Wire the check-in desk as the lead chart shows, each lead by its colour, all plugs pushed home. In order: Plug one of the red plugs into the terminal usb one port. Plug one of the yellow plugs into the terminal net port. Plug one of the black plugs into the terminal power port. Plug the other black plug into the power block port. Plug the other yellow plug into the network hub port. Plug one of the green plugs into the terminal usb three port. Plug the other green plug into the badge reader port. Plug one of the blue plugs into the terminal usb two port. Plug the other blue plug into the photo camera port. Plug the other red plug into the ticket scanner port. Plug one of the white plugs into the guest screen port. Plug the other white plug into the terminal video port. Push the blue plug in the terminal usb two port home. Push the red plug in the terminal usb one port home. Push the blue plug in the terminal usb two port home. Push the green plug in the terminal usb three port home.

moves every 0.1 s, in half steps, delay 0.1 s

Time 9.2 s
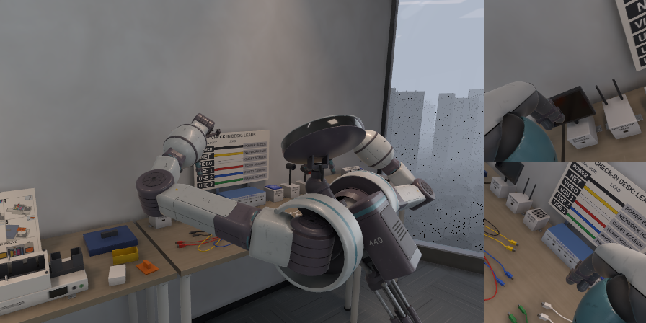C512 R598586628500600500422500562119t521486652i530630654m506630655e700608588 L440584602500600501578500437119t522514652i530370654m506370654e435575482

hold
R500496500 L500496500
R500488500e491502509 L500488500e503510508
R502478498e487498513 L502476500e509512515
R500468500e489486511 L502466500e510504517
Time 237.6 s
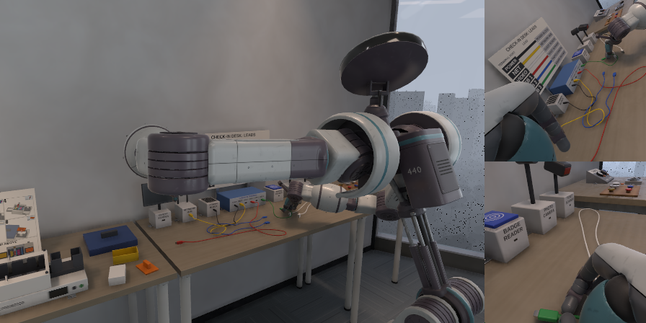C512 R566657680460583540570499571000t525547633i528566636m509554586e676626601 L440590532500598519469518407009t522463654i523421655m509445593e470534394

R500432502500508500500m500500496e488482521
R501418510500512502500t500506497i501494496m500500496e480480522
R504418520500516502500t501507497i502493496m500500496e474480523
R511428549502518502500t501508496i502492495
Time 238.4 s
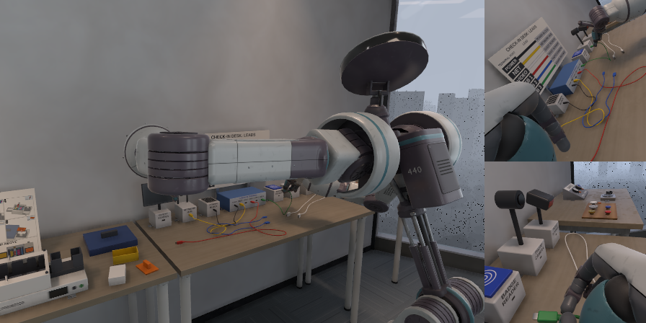C512 R571639700469582549585501552000t524547633i528566636m509556579e664618610 L440590532500598519469518407009t522463654i523421655m509445593e470534394

R509554571502514500500t501508496i501491494
R505554555502510500500t501509496i501490494
R504546543502506500500t501510495i502489493
R501532526t501508497i502492496
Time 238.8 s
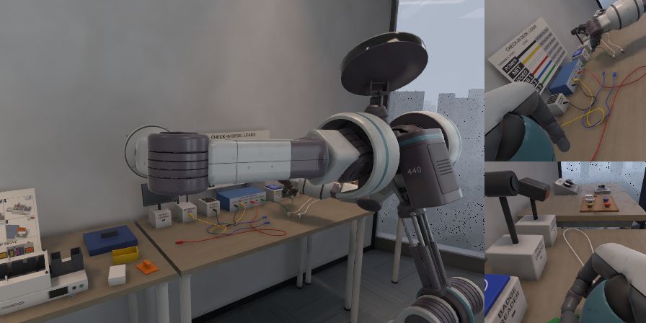C512 R572648713473582551589501545000t524548633i528564635m509556579e658618610 L440590532500598519469518407009t522463654i523421655m509445593e470534394

R501520514t501508496i502492495m500500501
R499510506t501509496i501491495
Rt500507497i500493496
Rt500504498i499495497m500500499
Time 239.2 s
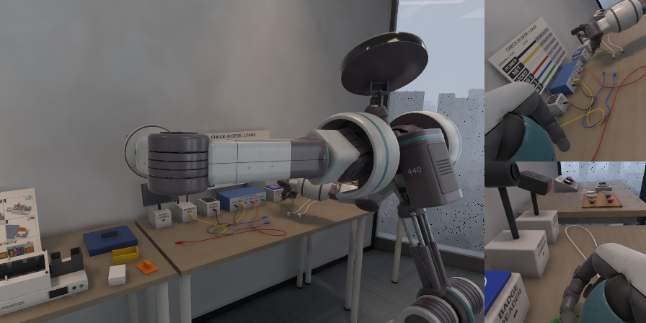C512 R572652716473582551589501545000t525549633i529564635m509556579e656618610 L440590532500598519469518407009t522463654i523421655m509445593e470534394

hold
hold
Ri501495497
hold
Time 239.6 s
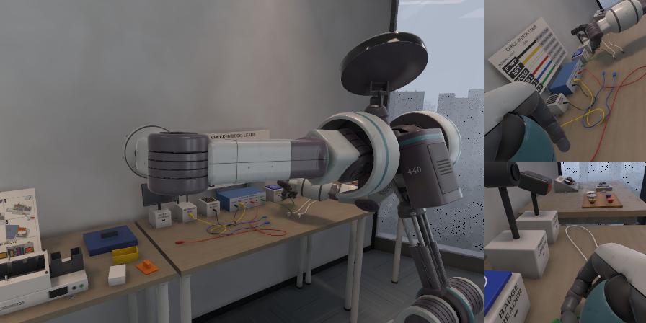C512 R572652716473581552589501545000t524548633i528564635m509556578e656618610 L440590532500598519469518407009t522463654i523421655m509445593e470534394

R502502496
R507506491e510500499
R512512485e519504496
R514516479e521510492
R516526478e521516488
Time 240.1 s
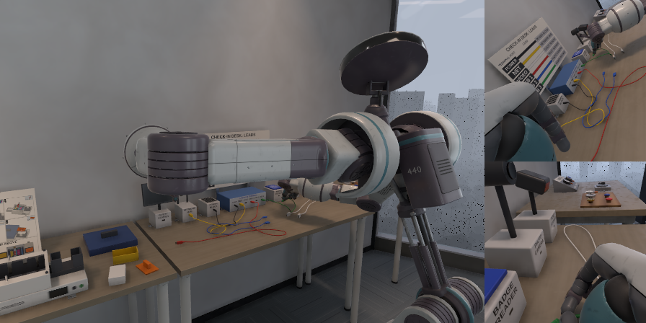C512 R573653714473581552589501545000t524548633i528564635m509556578e658618610 L440590532500598519469518407009t522463654i523421655m509445593e470534394

R514528479e519514488
R512530485
R507522489
R503516492
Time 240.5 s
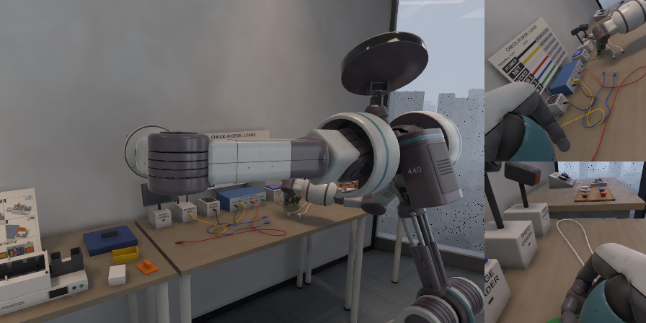C512 R577659709473581552589501545000t524548633i528564636m509556578e662621607 L440590532500598519469518407009t522463654i523421655m509445593e470534394

R502510496t501504499i501496498m500500502
Rm500499503
Rm500499503
Rm500499502
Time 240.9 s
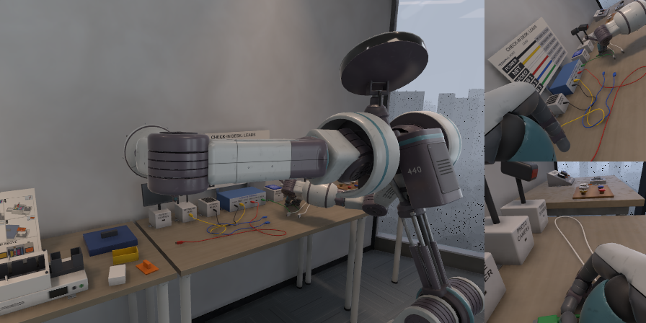C512 R577661708473581552589501545000t524548633i528564636m509556580e663622606 L440590532500598519469518407009t522463654i523421655m509445593e470534394

Rt500504498
Rm500500501
Rt500500499i500500498m500500503
Rt500494500i499508499m500500507
Rt500489500i498514499m500500508
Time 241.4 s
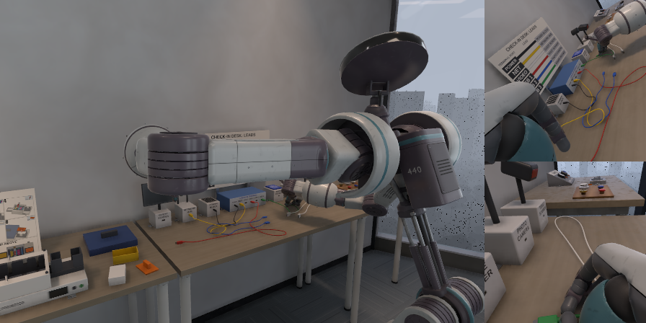C512 R577661708473581552589501545000t524547633i528566635m509554585e663622606 L440590532500598519469518407009t522463654i523421655m509445593e470534394

Ri498514500m500500507
Ri499508500m500500505
hold
hold
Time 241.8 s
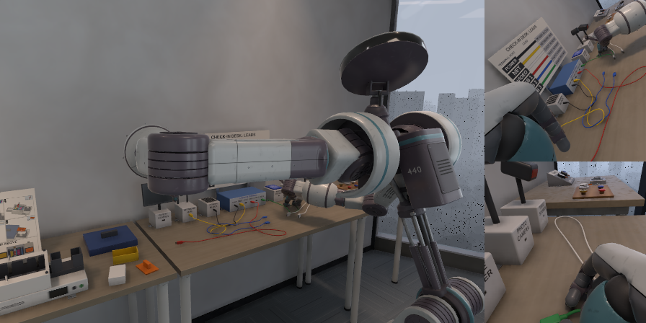C512 R577661708473581552589501545009t524538633i526579635m509554592e663622606 L440590532500598519469518407009t522463654i523421655m509445593e470534394

hold
hold
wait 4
R500500500500492500500
R500500500500482500500
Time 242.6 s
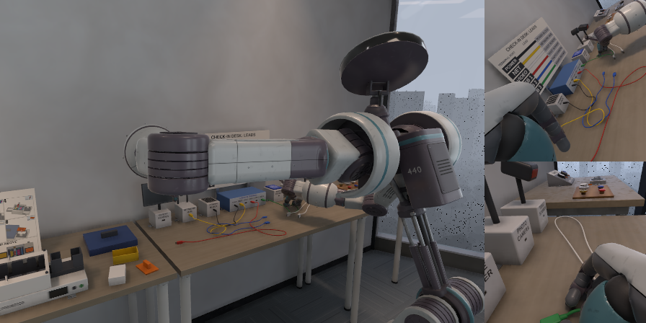C512 R577661708473581551589501546009t524537633i526579635m509554593e663622606 L440590532500598519469518407009t522463654i523421655m509445593e470534394

R504500504502466500500
R505500507502452500500e584482504
R506500505502450502500
R504498502500456502500
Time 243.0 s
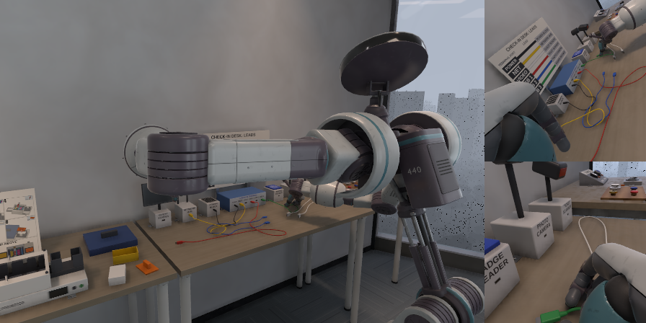C512 R577661709459581542570499571009t524537633i526580635m509554593e678619607 L440590532500598520469518407009t522463654i523421655m509445593e470534394

R502498502500468502500
R502498502500480502500
R502500500500490502500
hold
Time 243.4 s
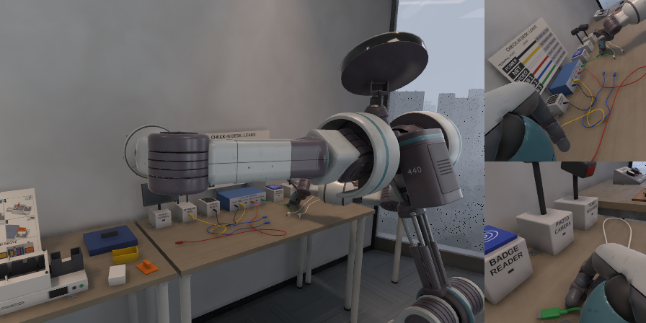C512 R577661709453581534558500581009t524537633i526580635m509554593e684617607 L440590532500598519469518407009t522463654i523421655m509445593e470534394

hold
hold
R500500504
R499502508
R499502510
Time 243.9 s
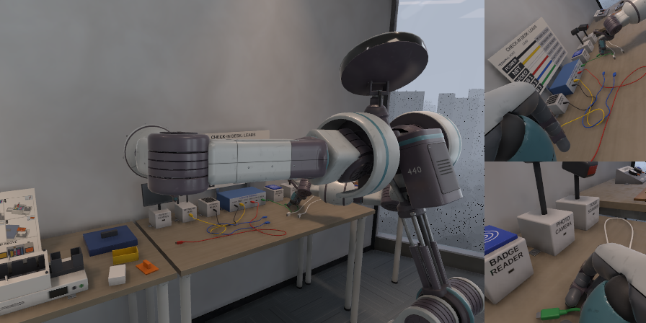C512 R577661709452581534558500582009t524537633i526580635m509554593e685617607 L440590532500598519469518407009t522463654i523421655m509445593e470534394

R499502510
R501504510
R501506506
R500506502
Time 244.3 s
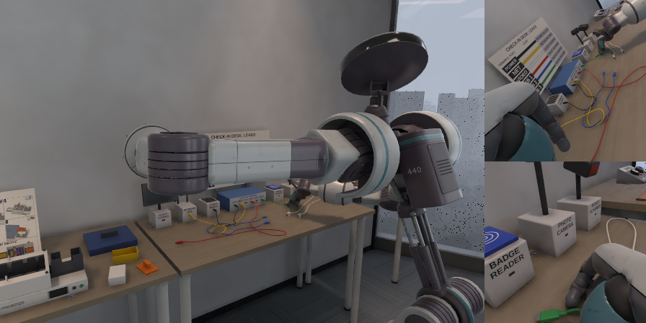C512 R577661711452581534558500582009t524537633i526580635m509554593e684617608 L440590532500598519469518407009t522463654i523421655m509445593e470534394

R500506500
R500508500
R500510500
R500500500
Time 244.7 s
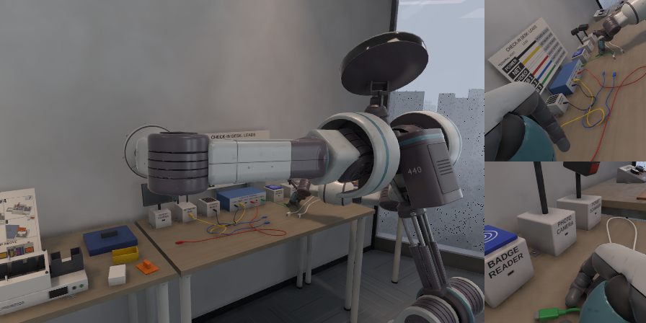C512 R577662712452581534558500582009t525538633i526580635m509554593e684617607 L440590532500598519469518407009t522463654i523421655m509445593e470534394

Rt499499501
Ri500500501
hold
hold
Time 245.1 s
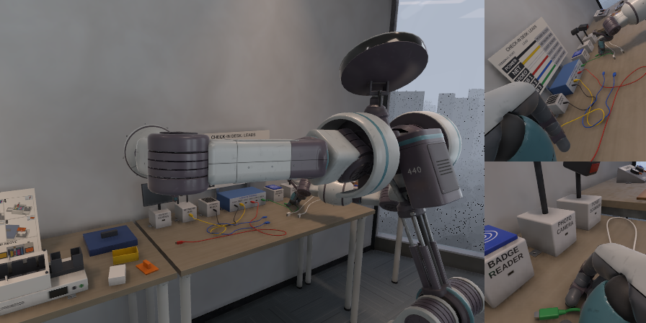C512 R577662712452581534558500582010t525537633i526580636m509554593e684617607 L440590532500598519469518407009t522463654i523421655m509445593e470534394

hold
hold
R496502502t499503500i500496499
R494504503t499505500i500495500
Rt500504500i501495500
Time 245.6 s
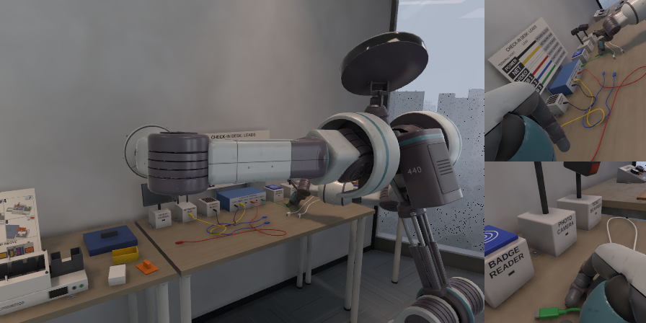C512 R576662712452581534558500582007t524539633i526578635m509554593e683617607 L440590532500598519469518407009t522463654i523421655m509445593e470534394

R498504502i501495500
Rt500502501i501495500
Ri500495500
Rt499503501i500495500
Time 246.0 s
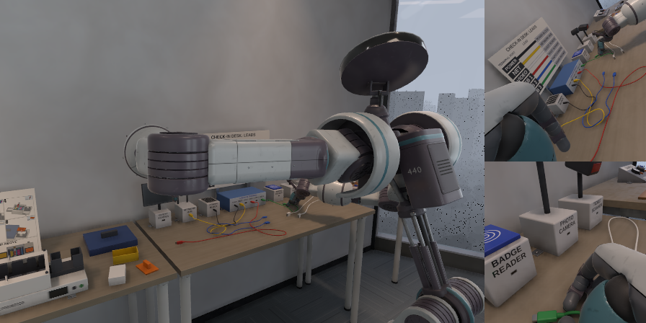C512 R576662712452581534558500582000t525542633i527572636m509554593e682617607 L440590532500598519469518407009t522463654i523421655m509445593e470534394

Rt499504500i500495500
Ri501495500
Rt500504500i501495499
Rt500504500i501495499
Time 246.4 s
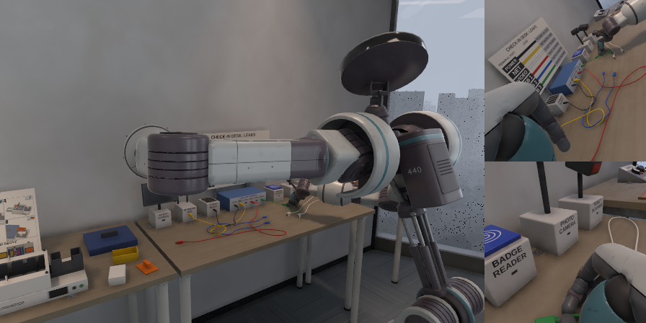C512 R576662712452581534558500582000t525545633i528566636m509554593e682617607 L440590532500598519469518407009t522463654i523421655m509445593e470534394

Rt499501499i500498499
Rt500503498i501496497m500500498
Ri501496497m500500497
R502502500t499502499i500500498m500500498
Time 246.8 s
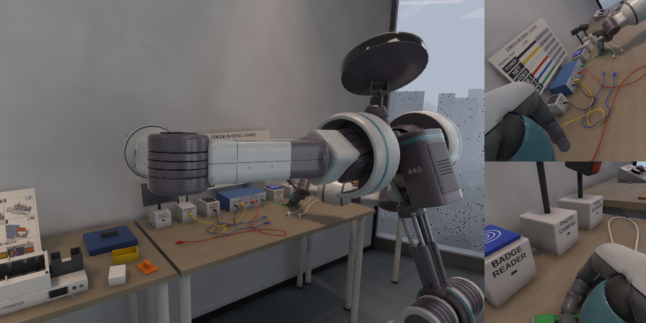C512 R576662712452581534558500582000t525546633i528565635m509554591e682617607 L440590532500598519469518407009t522463654i523421655m509445593e470534394

R502500500t499497500i499507500m500500501
Rt499494500i498511500m500500502
R500500502t499493501i498511500
R496500502t499494501i499507500
